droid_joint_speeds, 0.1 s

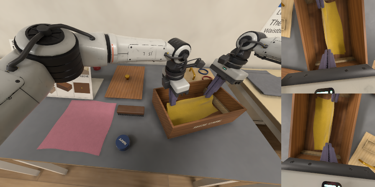R joints 97 52 -101 74 -74 85 -84, 528 -340 72, -6 17 -98, 97 25 -2, 2. L joints 100 -12 -106 61 -70 70 -7, 478 -152 71, 3 -16 -99, -97 -25 1, 2. Torso joints 303. Base. Head 0 46. Camera 151 0 473, 69 0 -72, 0 -100 0

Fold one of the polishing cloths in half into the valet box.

[-0.23, -0.24, 0.00, -0.40, -0.01, -0.16, -0.18, 0.98, -0.25, -0.07, -0.09, -0.35, -0.06, -0.07, -0.26, 0.98, 0.001, 0.000, 0.000, 0.00, 0.00, 0.00]
